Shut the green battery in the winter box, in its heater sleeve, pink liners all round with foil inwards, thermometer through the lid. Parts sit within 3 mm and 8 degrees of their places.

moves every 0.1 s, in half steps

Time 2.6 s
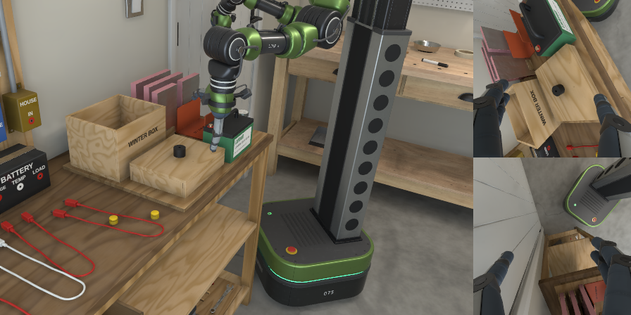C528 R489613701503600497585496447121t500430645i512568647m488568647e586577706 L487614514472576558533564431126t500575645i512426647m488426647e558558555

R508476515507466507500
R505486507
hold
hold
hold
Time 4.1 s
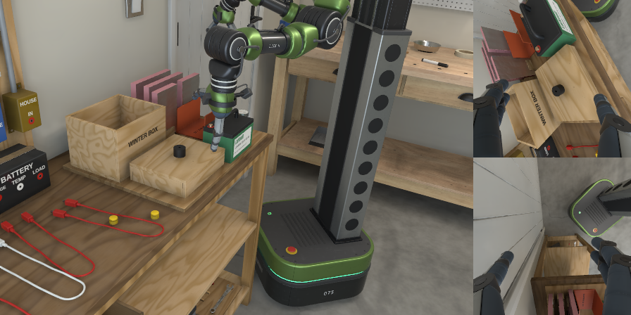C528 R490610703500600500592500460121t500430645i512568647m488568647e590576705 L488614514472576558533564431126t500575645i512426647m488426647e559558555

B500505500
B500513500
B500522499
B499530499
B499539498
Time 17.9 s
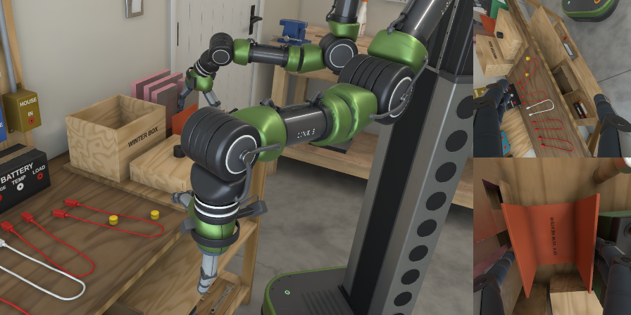C528 R477638581500600500590500457117t500432646i512567647m488566647e580579578 L490614392474577559530564430126t500575645i512426647m488426647e563558431

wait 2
Rt500505500i500495500m500495500
hold
Rt500505500i500495500m500499500
Rt500505500i500501500m500502500
R500500502t500505500m500502500
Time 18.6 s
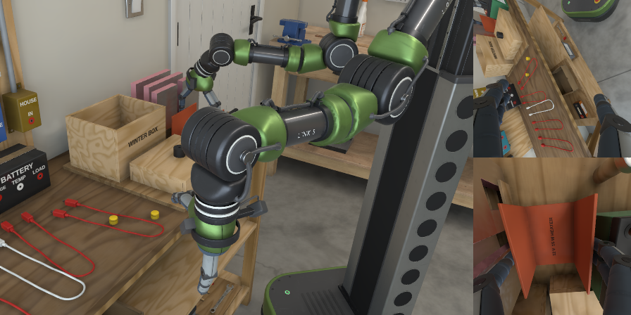C528 R477639581500600500590500457108t500438646i512563646m488564647e580579578 L490614392474576559530564430126t500575645i512426647m488426647e563558431

Rt500501501i500497501m500497501
Rt500504501i500493501m500493501
Rt500508501i500490501m500491501
R502496502t500509501
R500490502t500510501
R500480502
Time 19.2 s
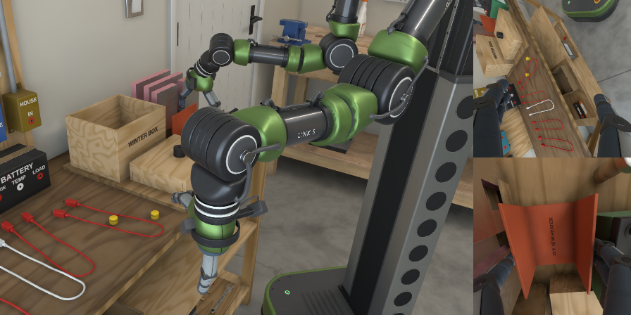C528 R477638581500600500590500457105t500440646i512562646m488562647e580579578 L490614392474576559530564430126t500575645i512426647m488426647e563558431

R500466502t500509501
R503450506500502500500
R508438513502504500500
R513418518504506501500
R515394518506508501500
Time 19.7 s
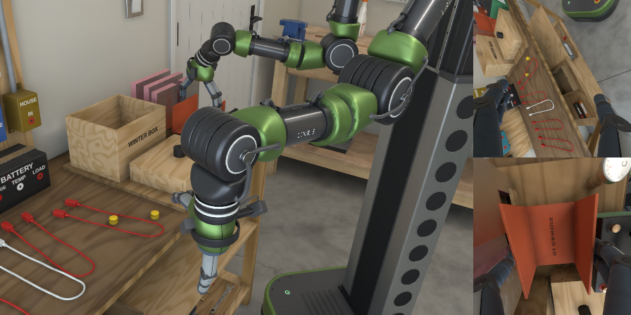C528 R478629582500600501590500456105t500440646i512562646m488562647e580579578 L490614392474576559530564430126t500575645i512426647m488426647e563558431

R514366510506510501500
R507346495502510502500
R495338479498510500500
R479336467496508501500
R457346454496506499500
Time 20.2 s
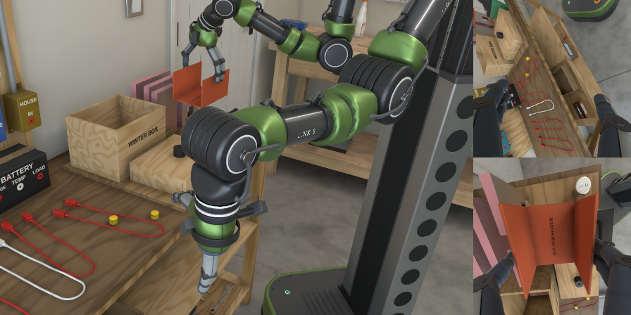C528 R478600581499600502587502450105t500440646i512562646m488562647e573579578 L490614392474576559530564430126t500575645i512426647m488426647e563558431

R430362442496502499500
R408386427496498499500
R390412414496494499500
R382438403498492500500
R377460393498490500500
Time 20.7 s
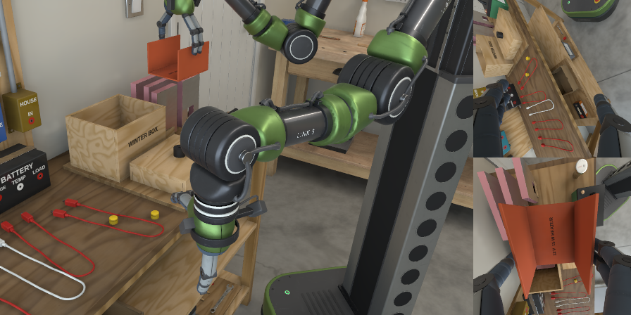C528 R460579567500600500587500451105t500440646i512562646m488562647e545572572 L490614392475577559530564430126t500575645i512426647m488426647e563558431

R376484389498490502500
R374504390499490504500
R379530395499492504500
R387560406
R405584423500496500500
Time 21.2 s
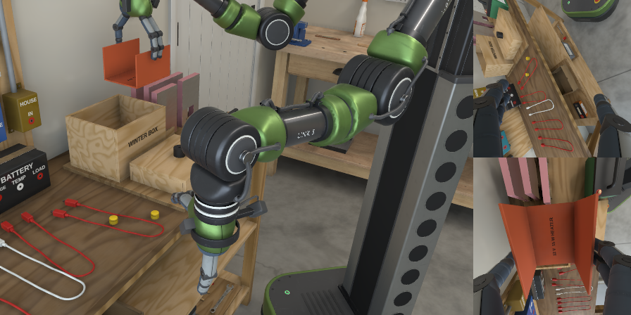C528 R437580547499600500590501456105t500440646i512562646m488562647e526561561 L490614392474577559530564430126t500575645i512426647m488426647e563558431

R431596444
R456586464
R477562481498500500500
R491536493
hold
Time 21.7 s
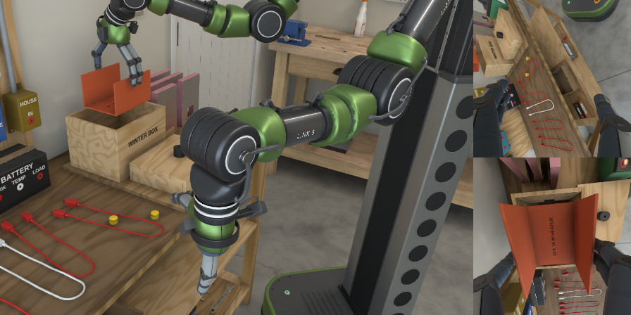C528 R425596537501600500590500457105t500440646i512562646m488562647e521556558 L490614392474577559530564430126t500575645i512426647m488426647e563558431

hold
hold
hold
hold
R502500502500500502500
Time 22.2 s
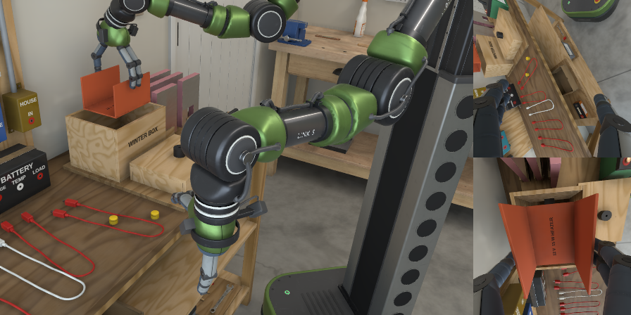C528 R425597537500600500590500457105t500440646i512562646m488562647e521557558 L490614392474576559530564430126t500575645i512426647m488426647e563558431

R502502502
R502510502503500504500
R502516502503500506500
R502528502
R502538502
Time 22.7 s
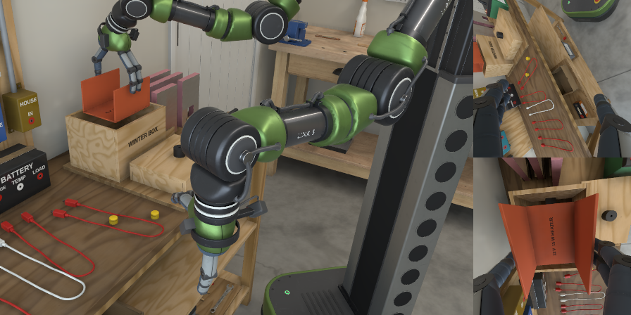C528 R425601536498600501590503457105t500440646i512562646m488562647e523558558 L490614392474576559530564430126t500575645i512426647m488426647e563558431

R500554502
R502572502
R502584502
R502592502
R502590502
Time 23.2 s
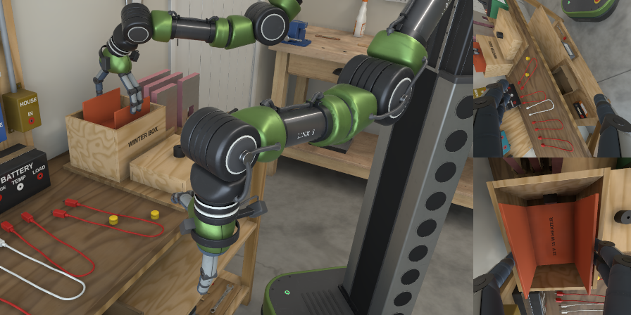C528 R425616536498600502590503457105t500440646i512562646m488562647e524558558 L490614392474576559530564430126t500575645i512426647m488426647e563558431

R503584504
R503568504
R503550504
R502532502
R502520502
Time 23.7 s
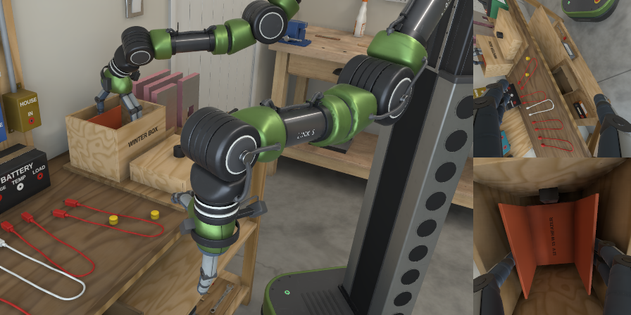C528 R425629537497600501590503457105t500440646i512562646m488562647e522557558 L490614392474576559530564430126t500575645i512426647m488426647e563558431

R502514502
R502512502
R502510502
R502506502
hold
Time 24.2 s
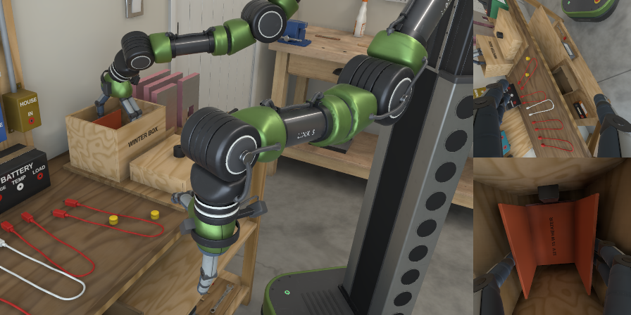C528 R424631536497600501590503457105t500440646i512562646m488562647e522557557 L490614392474576559530564430126t500575645i512426647m488426647e563558431

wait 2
R503498504
R503496504
R505492503
R505490503
hold
R507492503
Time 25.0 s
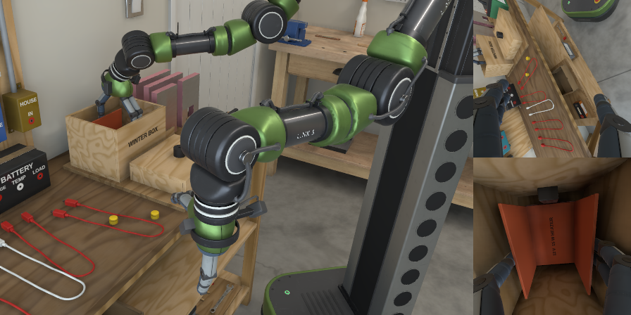C528 R425631537498600501590503457105t500440646i512562646m488562647e522557558 L490614392474576559530564430126t500575645i512426647m488426647e563558431

R504498501
R504502501
R502504502
R502504502
hold
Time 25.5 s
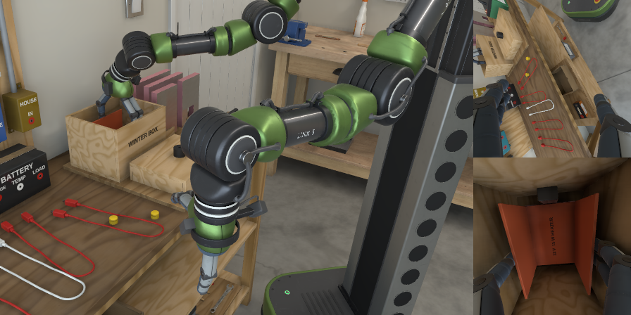C528 R425631537498600501590503457105t500440646i512562646m488562647e522557558 L490614392474576559530564430126t500575645i512426647m488426647e563558431

hold
R505500503
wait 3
R504500501t500504501i500496501m500497501
Rt500501500i500501500m500501500
Rt500499500i500502500m500502500
